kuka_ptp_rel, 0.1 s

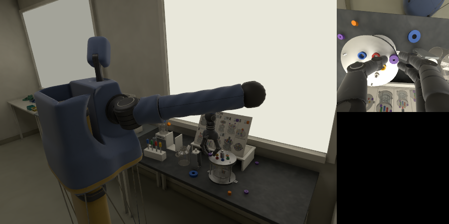R joints 105 53 -120 122 -70 -1 59, 618 -310 191, 0 0 -100, -14 99 0, 26, tips 0 -25 176, 15 24 178, -15 23 178. Torso joints 813. Base. Camera -448 -1109 954, 63 71 -33, 73 -68 -6

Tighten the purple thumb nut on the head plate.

PTP_REL {A1 0.05, A2 -0.09, A3 0.00, A4 -0.10, A5 -0.01, A6 0.23, A7 -10.16}
